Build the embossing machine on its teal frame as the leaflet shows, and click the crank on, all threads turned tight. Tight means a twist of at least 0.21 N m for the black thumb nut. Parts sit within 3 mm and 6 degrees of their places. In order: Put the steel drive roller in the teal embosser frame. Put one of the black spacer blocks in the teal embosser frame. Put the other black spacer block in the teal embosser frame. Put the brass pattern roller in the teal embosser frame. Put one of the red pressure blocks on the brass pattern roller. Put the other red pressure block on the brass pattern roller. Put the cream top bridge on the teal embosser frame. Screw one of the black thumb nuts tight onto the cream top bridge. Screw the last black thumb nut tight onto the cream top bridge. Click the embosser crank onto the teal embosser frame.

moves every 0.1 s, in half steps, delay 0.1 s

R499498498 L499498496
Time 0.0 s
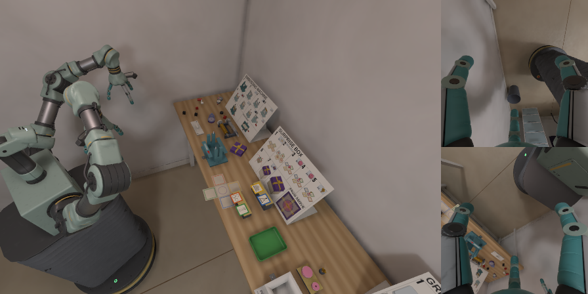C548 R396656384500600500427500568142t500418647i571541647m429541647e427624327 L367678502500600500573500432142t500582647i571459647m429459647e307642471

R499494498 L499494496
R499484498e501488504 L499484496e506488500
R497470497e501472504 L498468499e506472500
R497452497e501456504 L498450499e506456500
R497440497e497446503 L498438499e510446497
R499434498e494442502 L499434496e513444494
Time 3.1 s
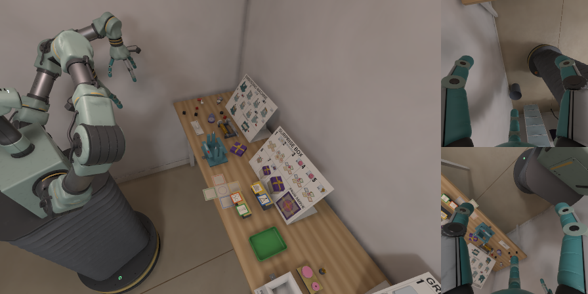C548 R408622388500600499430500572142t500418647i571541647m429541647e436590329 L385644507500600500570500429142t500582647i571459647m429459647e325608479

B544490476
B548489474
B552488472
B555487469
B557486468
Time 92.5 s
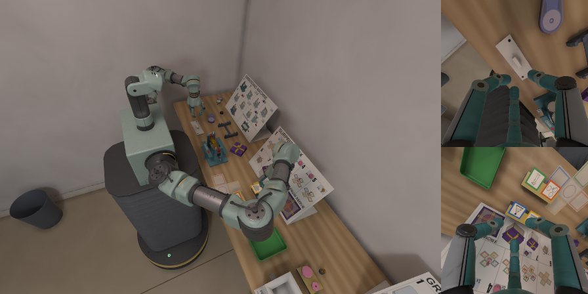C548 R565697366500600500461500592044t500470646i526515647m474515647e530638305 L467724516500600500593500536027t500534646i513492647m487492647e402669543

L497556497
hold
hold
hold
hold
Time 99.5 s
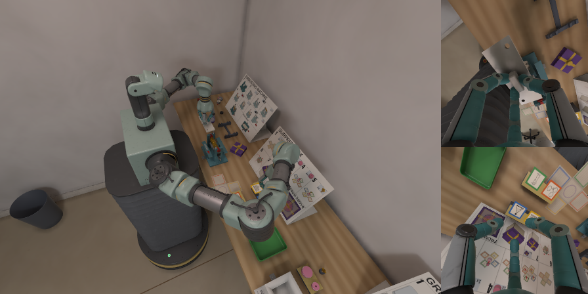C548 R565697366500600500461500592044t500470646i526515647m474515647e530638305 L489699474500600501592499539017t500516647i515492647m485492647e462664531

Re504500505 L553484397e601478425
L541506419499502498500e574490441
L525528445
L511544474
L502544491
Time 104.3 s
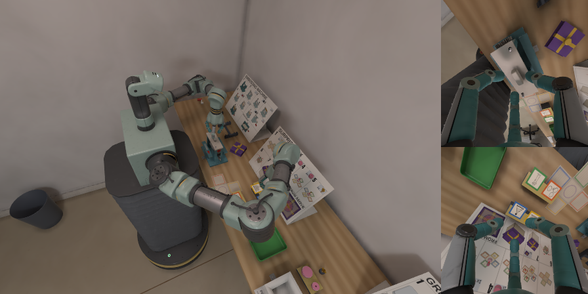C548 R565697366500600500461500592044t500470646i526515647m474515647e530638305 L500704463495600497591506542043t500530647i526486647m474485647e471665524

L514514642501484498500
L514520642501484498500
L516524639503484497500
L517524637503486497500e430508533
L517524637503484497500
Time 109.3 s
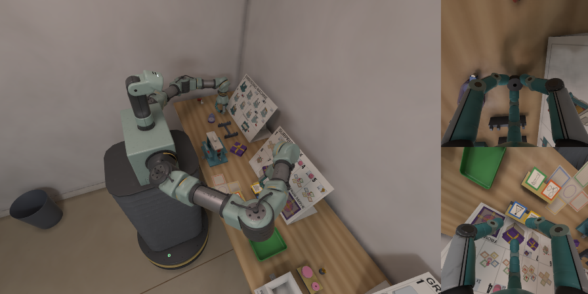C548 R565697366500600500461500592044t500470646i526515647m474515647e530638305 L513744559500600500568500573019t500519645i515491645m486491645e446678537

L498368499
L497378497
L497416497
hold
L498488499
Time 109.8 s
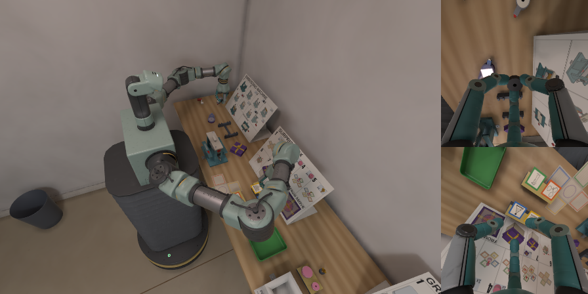C548 R565697366500600500461500592044t500470646i526515647m474515647e530638305 L513719559500600500568500573019t500518645i515491645m486491645e445664539

hold
hold
L493490469499486498500
L488482437499472498500i468522472m533521472
L481474401500458500500e475512507
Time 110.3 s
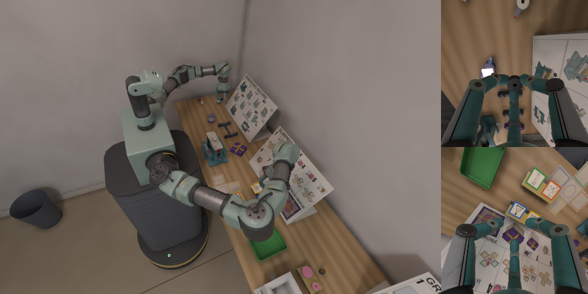C548 R565697367500600500461500592044t500470646i526515647m474515647e530638305 L513718557500600500566500575019t500519645i515491645m486491645e443664540

L478470383500450500500
L480468375500446500500
L479468373500444500500
L479468373498444501500
L477468373498444501500
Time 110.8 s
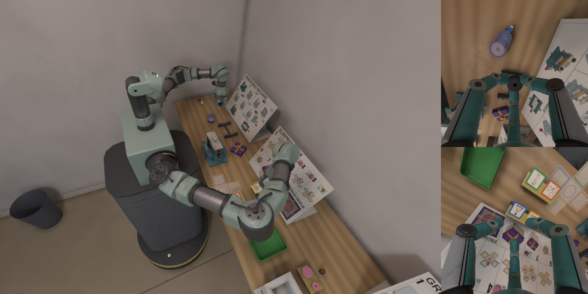C548 R565697366500600500461500592044t500470646i526515647m474515647e530638305 L509712532501600501534499594019t500519645i515491645m486491645e440666541

L477468371498444501500
L477470371498444501500i468522472m532522472e540502486
L479470371498444501500e546494485
L479468373498444501500e555488480
L479468373498444501500e562488476
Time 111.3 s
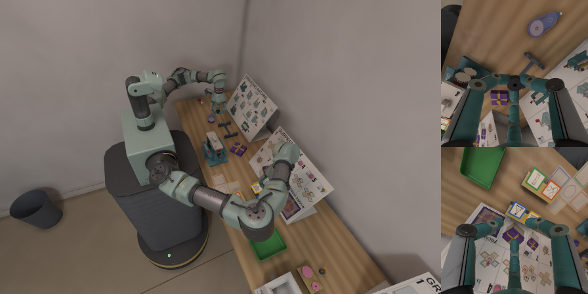C548 R565697366500600500461500592044t500470646i526515647m474515647e530638305 L505706507501600500497500600019t500519645i515491645m486491645e445666539

L477468373498444501500e570490469
L478472375498444501500e575486464
L477482380498446501500e579496456
L482504403498456501500e565508460
L486526431498468501500i469523472e545522470
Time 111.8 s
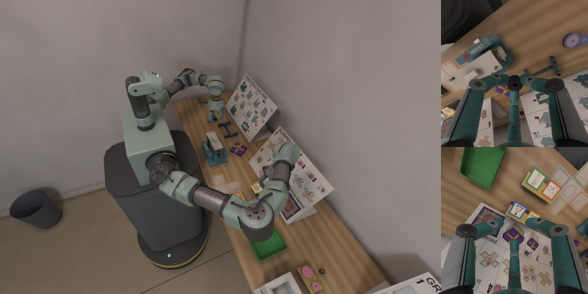C548 R565697366500600500461500592044t500470646i526515647m474515647e530638305 L501700480500600500458500591019t500519645i515491645m486492645e459663532

L492544465498480501500e519532486
L494546487498488501500
L496534499
L497522503
hold
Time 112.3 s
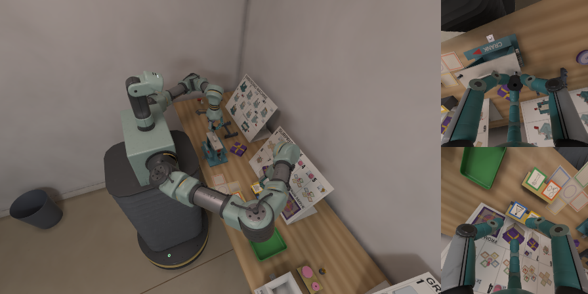C548 R565697366500600500461500592044t500470646i526515647m474515647e530638305 L499708471500600500443500582019t500519645i515492645m486492645e464669529

L498504501
hold
hold
hold
Li469523473m531522473
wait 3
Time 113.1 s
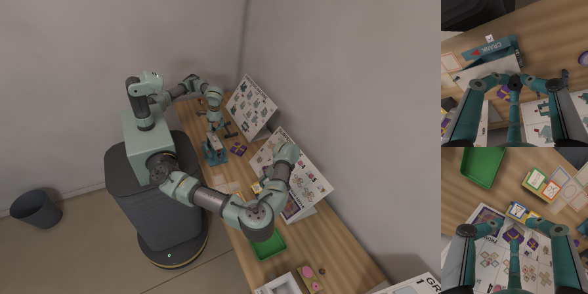C548 R565697366500600500461500592044t500470646i526515647m474515647e530638305 L499710471500600500443500582019t500519645i515492645m486492645e464670529

hold
L497498503
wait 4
L498506501502500499500
L498512501502500501500
L498520501
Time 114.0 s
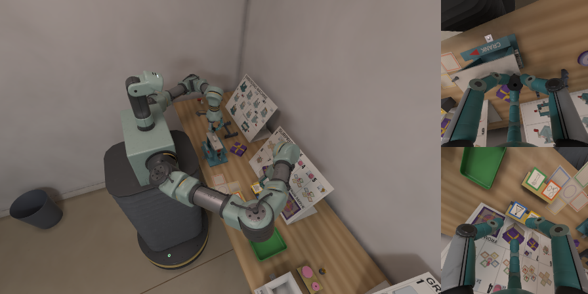C548 R565697366500600500461500592044t500470646i526515647m474515647e530638305 L499710472500600500443500582019t500519645i515492645m486492645e464670529

L498520499501508502500
L498516499500548500500
L498506499500596500500t500470481m530523474
L496500499500634500500
L496502499501648502500
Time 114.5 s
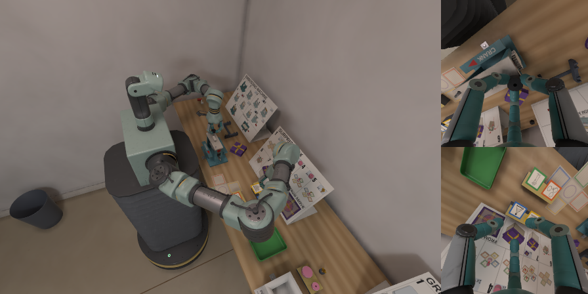C548 R565697366500600500461500592044t500470646i526515647m474515647e530638305 L499713471499600501483499599019t500519645i515492645m485492645e464668529

L494502500501650502500
L494502500501650502500
L494502502500650500500
L492502502500652500500
L492502502500652500500
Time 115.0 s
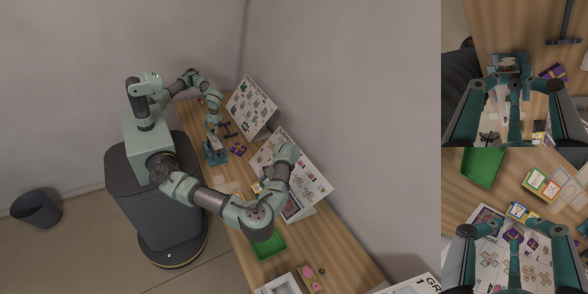C548 R565697366500600500461500592044t500470646i526515647m474515647e530638305 L499713471501600502580498559019t500519645i515492645m485492645e463659530

L492502502500652500500
L495502504501650502500
L495502504501650502500i470523474
L495502504502650501500
L495502504501650502500
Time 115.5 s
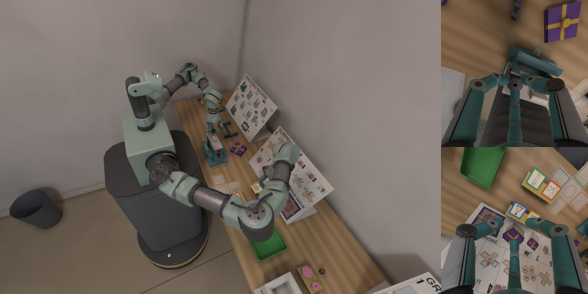C548 R565697366500600500461500592044t500470646i526515647m474515647e530638305 L498713472502600501589499455019t500519646i515492645m485493645e460651531

L495502506501650502500
L497502505501650502500
L497502505500652500500
L497502505500652500500
L497502503501652502500
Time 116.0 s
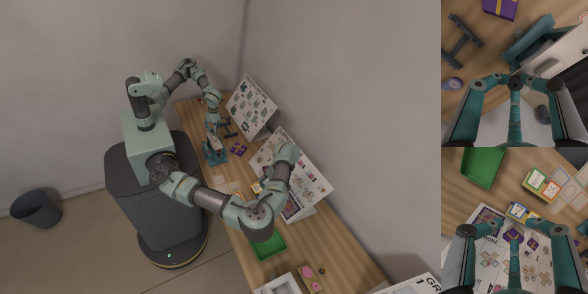C548 R565697366500600500461500592044t500470646i526515647m474515647e530638305 L499713472502600499499499400019t500520646i515492645m485493645e459645531

L499502502502650501500
L499502502502650501500
L499502502502650499500
L498502501500650500500
L498502501501650502500
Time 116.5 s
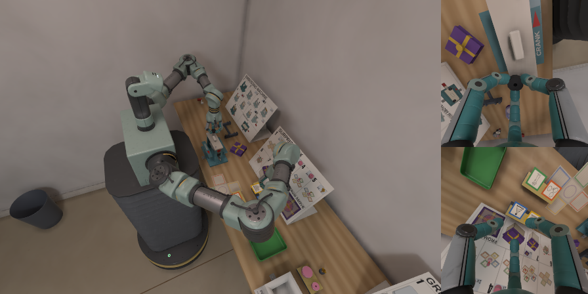C548 R565697366500600500461500592044t500470646i526515647m474515647e530638305 L499713472501600499416500446019t500520646i515492645m486493645e459641529

L498502501501650502500
L498502501502644501500t500469480i471523474m529521475
L496502501500602500500
L496502501500554500500
hold
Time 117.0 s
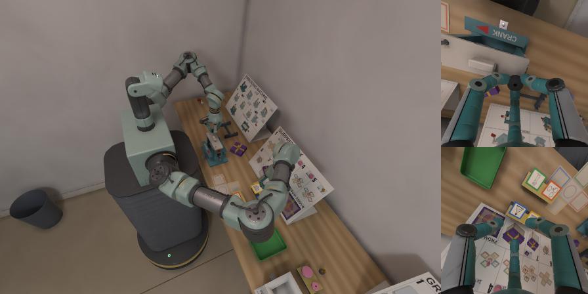C548 R565697366500600500461500592044t500470646i526515647m474515647e530638305 L500713472499600499409499541019t500519645i516492645m486492645e460636527

L497502503500504500500
hold
hold
L497498503t500476486i477519482m523516483
L495494504500498500500t500491496i491507495m508507495
L495494504500496500500t500501500i501500500m499500500
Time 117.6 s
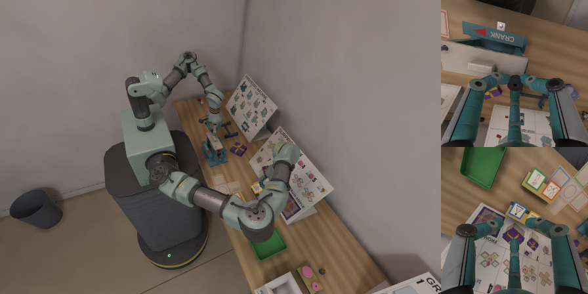C548 R565697366500600500461500592044t500470646i526515647m474515647e530638305 L500713472499600500409499542019t500519645i516492645m486492645e460636527

L495494504499486498500t500502500i501499500m498499500
L495494504499448498500t500503500i502499500m498499500
L495496504499406498500t500503500m498499500
L494498502500374500500t500502500i501500499
L494498502500364500500t500500499
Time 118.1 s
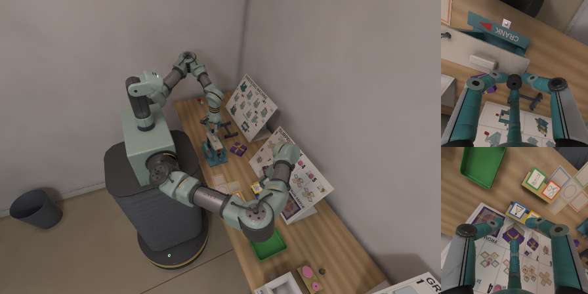C548 R565697366500600500461500592044t500470646i526515647m474515647e530638305 L499713472500600499402500518027t500523646i520490646m483490645e459636528

L496498501502360499500t500499500
L496498501501360498500
L496498499501360498500
L496498499499360498500t500501500i501498500m498499500
L495498497500360500500
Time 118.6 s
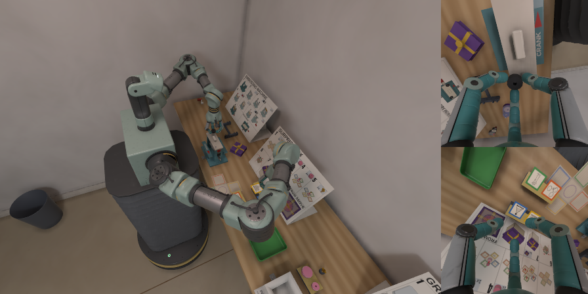C548 R565697366500600500461500592044t500470646i526515647m474515647e530638305 L499713472501600500441501419028t500523646i520490645m482490645e459642530

L495498497500360500500t500501500m497499500
L498498499500360500500t500501501i501499501m498498501
L499498498499360498500t500501501i501499501m498498501e505522503
L498498501499360498500t500501501i501499501
L498498501500360500500t500501500
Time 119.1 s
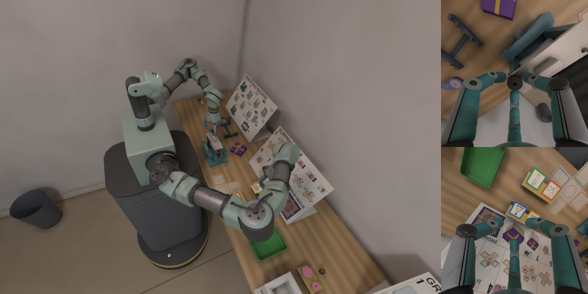C548 R565697366500600500461500592044t500470646i526515647m474515647e530638305 L499713472501600500540500408034t500525647i522488646m479488646e460647530

L498498499500360500500m499500500
L498498499500360500500
L498498499499360498500
L496498501499360498500
L496498501499360498500
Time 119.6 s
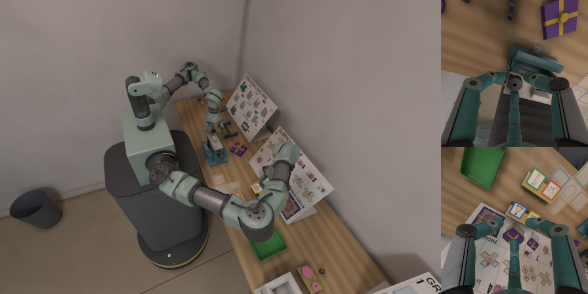C548 R565697366500600500461500592044t500470646i526515647m474515647e530638305 L499713472500600501599500487035t500526646i522487647m478487646e461654531

L496498501499360498500
L498498501499360498500
L498498499499360498500
L498498501499360498500
L498498501498360499500
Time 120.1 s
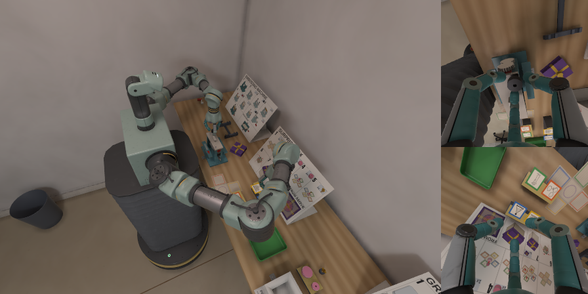C548 R565697366500600500461500592044t500470646i526515647m474515647e530638305 L499713472501600501569499572035t500526646i522487647m478487646e461660531

L498498501498360501500
L498498499498360501500
L498498499500360500500
L498498499499368498500
L498498501499406498500
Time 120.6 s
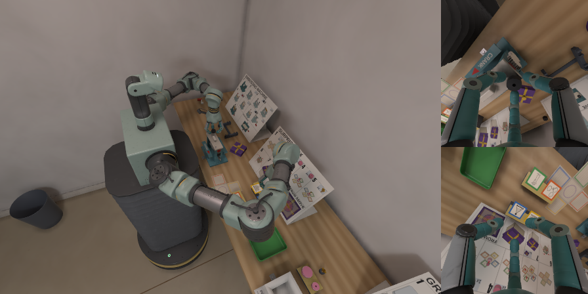C548 R565697366500600500461500592044t500470646i526515647m474515647e530638305 L499713472500600500463500593035t500526646i522487647m478487646e463669530

L496498501500450500500
hold
hold
hold
Lt500496500i496502500m503502500
L498498501500504500500t500495500m504502500
